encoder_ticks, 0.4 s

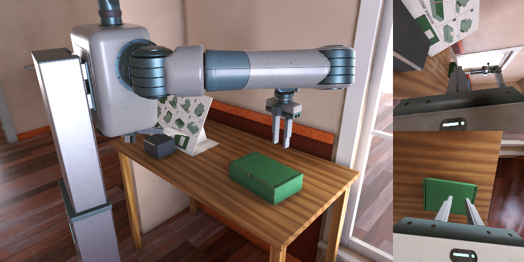R joints 90 32 -107 100 86 -73 64, 600 -147 192, 0 0 -100, 9 -100 1, 40. L joints 20 76 -115 128 79 70 37, 288 290 163, 87 -47 -14, 11 -9 99, 0. Torso joints 827. Base. Camera -199 -924 729, 44 80 -41, 86 -50 -4
3067,2407,834,3189,3028,1212,2776,40,2277,2917,740,3510,2946,2845,2467,0,827,0,0,2048

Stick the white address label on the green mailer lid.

3067,2407,833,3189,3027,1212,2776,40,2315,2780,797,3556,3107,2795,2280,0,828,0,0,2048
